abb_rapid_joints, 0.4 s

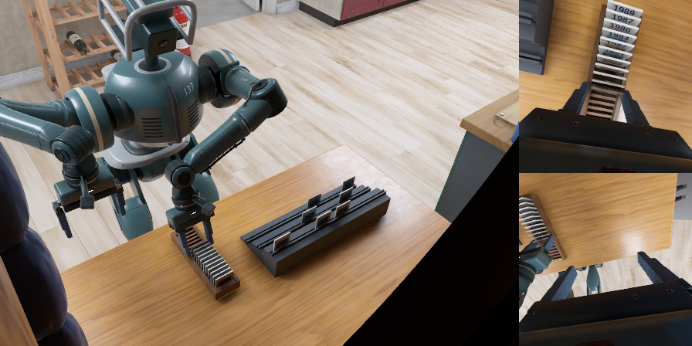R joints -19 127 33 105 -54 89 -148, 394 -326 1005, 0 0 -100, 0 -100 0, 110. L joints 110 -6 -112 90 -90 68 -83, 439 -103 819, 34 0 -94, 0 -100 0, 59. Torso joints 253. Base. Camera 1162 -457 1772, -60 45 -66, 58 82 3
T_ROB_R: MoveAbsJ [-19.4,126.8,33.4,105.1,-54.4,89.2,-148.1], vmax, fine, tool0;
T_ROB_R: g_MoveTo 110.0;
T_ROB_L: MoveAbsJ [109.5,-6.4,-111.8,89.9,-90.4,68.3,-83.3], vmax, fine, tool0;
T_ROB_L: g_MoveTo 59.1;
Set_torso [252.8];
Set_base [0.0,0.0,0.0];

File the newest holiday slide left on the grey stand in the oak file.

T_ROB_R: MoveAbsJ [-19.5,127.0,33.5,105.1,-54.3,89.2,-148.1], vmax, fine, tool0;
T_ROB_L: MoveAbsJ [112.9,-2.5,-109.0,92.6,-87.8,70.8,-85.4], vmax, fine, tool0;
Set_base [-0.2,0.2,0.0];
